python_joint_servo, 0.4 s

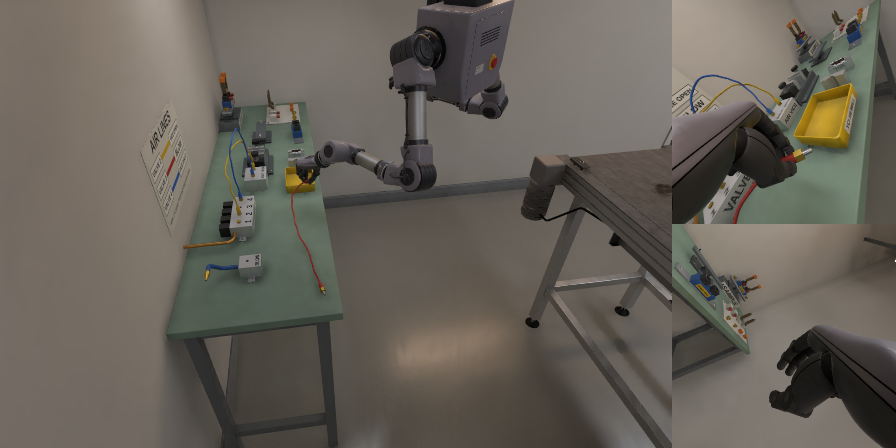R joints -13 24 111 -6 -22 -1, 517 -397 220, 65 -34 -68, 76 37 53, 31, tips 15 24 124, 23 70 125, 5 70 125, -11 40 66, -27 38 59. L joints -28 19 118 -4 -40 23, 382 365 106, 25 8 -97, -96 -8 -25, 8, tips 15 -31 124, 21 -54 126, 5 -55 125, -12 -43 56, -28 -40 51. Torso joints 621. Base. Camera -627 1262 904, 55 -57 -60, -74 -67 -4
right.servo_j([-0.225, 0.413, 1.931, -0.112, -0.383, -0.010])
right.gripper.move(0.031)
right.move_thumb(0.015, 0.024, 0.124)
right.move_index(0.023, 0.070, 0.125)
right.move_middle(0.005, 0.070, 0.125)
right.move_ring(-0.011, 0.040, 0.066)
right.move_little(-0.027, 0.038, 0.059)
left.servo_j([-0.481, 0.338, 2.057, -0.064, -0.704, 0.395])
left.gripper.move(0.008)
left.move_thumb(0.015, -0.031, 0.124)
left.move_index(0.021, -0.054, 0.126)
left.move_middle(0.005, -0.055, 0.125)
left.move_ring(-0.012, -0.043, 0.056)
left.move_little(-0.028, -0.040, 0.051)
torso.move(0.621)
base.move(0.000, 0.000, 0.000)

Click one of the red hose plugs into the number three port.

right.servo_j([-0.224, 0.412, 1.931, -0.115, -0.382, -0.009])
right.move_index(0.022, 0.069, 0.125)
right.move_ring(-0.012, 0.041, 0.066)
left.servo_j([-0.519, 0.496, 2.067, 0.074, -0.600, 0.157])
left.gripper.move(0.000)
left.move_thumb(0.017, -0.047, 0.119)
left.move_index(0.020, -0.043, 0.122)
left.move_middle(0.005, -0.049, 0.122)
left.move_little(-0.027, -0.040, 0.051)
